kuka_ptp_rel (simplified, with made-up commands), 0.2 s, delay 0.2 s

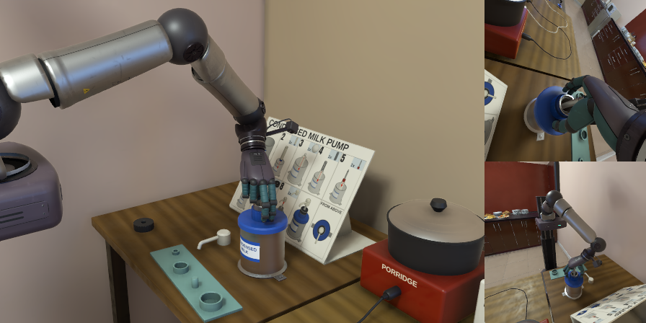R joints 5 75 32 58 121 -87 -29, 619 4 152, 0 0 -100, -44 -90 0, 69, tips 15 5 124, 24 89 125, 6 89 126, -10 39 64, -21 39 59. Torso joints 855. Base. Camera -54 -857 644, 55 77 -33, 81 -58 0

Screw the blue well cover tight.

PTP_REL {A1 2.61, A2 -4.10, A3 -1.31, A4 10.10, A5 -12.47, A6 12.77, A7 -7.26}
GRIP(68.4)
SET_ring({ring_x 0.0, ring_y 0.9, ring_z 0.6})
